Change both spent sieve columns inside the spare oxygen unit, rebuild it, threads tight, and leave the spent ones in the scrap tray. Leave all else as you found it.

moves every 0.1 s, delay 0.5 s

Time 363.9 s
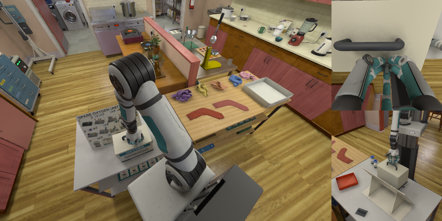C550 R447704351500600500585500448022t500481647i518494648m511516647r489516647l482494647e477548323

R501500499500447500500i478505486l519508487
R502501499500447500500t500510495i482503490m493488493r511485490l515507491
R502502500500447500500t500503499i489502495m496494497r506491495l508504496
R501503500500446500500t500503499i488503494m495493496r506492495l509504495
R501503499500446500500t500504498i487503493m495492495r507491494l510505494
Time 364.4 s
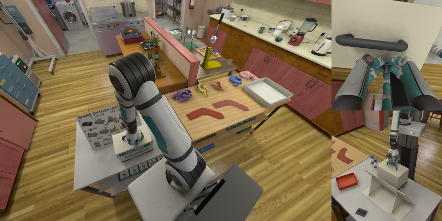C550 R447704351500600500594500466018t500483645i517496646m509514645r490514646l484494646e477548323

R501503499500447500500t500505497i486503492m494491494r508490493l511505493
R502503499500447500500t500506497i485504491m494490493r508489492l512505492
R502503499500447500500t500507496i484504490m493489492r509488491l513506491
R502503499500446499500i483504490r510487490l514506491
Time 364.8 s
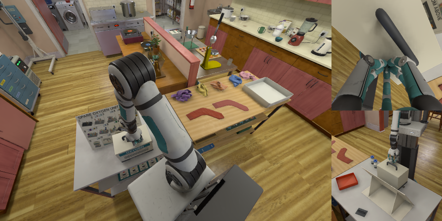C550 R447703351500600500590500543012t500487643i514496645m508511644r492512645l486494645e477548322

R502503499500446499500t500508495i482505489m492488491r510486489l516507490
R502503499499447500500t500509495i481505488m491487490r511485488l517507489
R502503499499447500500
R502503499500447500500
